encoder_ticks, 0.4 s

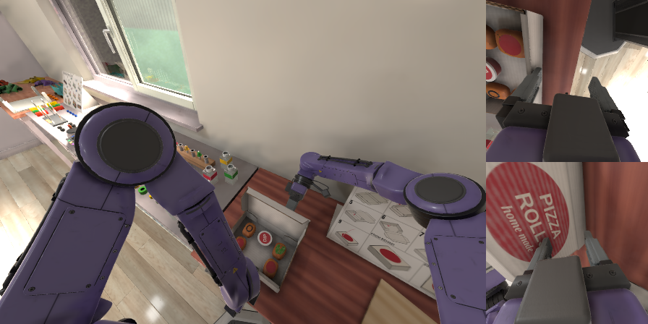R joints 105 22 44 70 14 -106 -7, 465 -119 109, -65 35 -67, 59 -32 -74, 65. L joints 135 -11 49 137 -88 -32 28, 234 18 39, 9 -5 -99, -88 47 -10, 94. Torso joints 784. Base. Camera 133 10 667, 73 9 -68, 12 -99 0
3239,2297,2549,2848,2212,847,1969,65,3581,1926,2603,3612,1045,1680,2365,94,784,0,0,2048

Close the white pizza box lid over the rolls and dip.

3151,2280,2557,2817,2276,815,1956,65,3581,1926,2602,3612,1044,1680,2366,94,784,0,0,2048
